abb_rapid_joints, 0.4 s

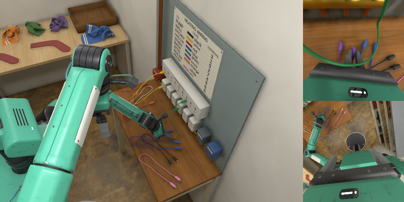R joints 160 13 -103 80 -24 107 -111, 350 6 1533, 0 0 -100, 0 -100 0, 110. L joints 42 60 -64 101 34 -49 52, 644 376 840, 62 -1 -78, -2 -100 0, 14. Torso joints 690. Base. Camera 417 -467 2110, 10 66 -74, 99 -16 -1
T_ROB_R: MoveAbsJ [159.8,12.8,-103.2,79.6,-23.6,106.7,-111.1], vmax, fine, tool0;
T_ROB_R: g_MoveTo 110.0;
T_ROB_L: MoveAbsJ [41.7,60.1,-64.5,101.3,34.0,-49.2,51.8], vmax, fine, tool0;
T_ROB_L: g_MoveTo 13.5;
Set_torso [690.3];
Set_base [0.0,0.0,0.0];

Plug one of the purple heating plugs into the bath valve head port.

T_ROB_L: MoveAbsJ [35.3,66.1,-61.3,119.4,25.1,-62.4,68.8], vmax, fine, tool0;
T_ROB_L: g_MoveTo 0.4;
Set_base [-0.1,0.0,0.0];
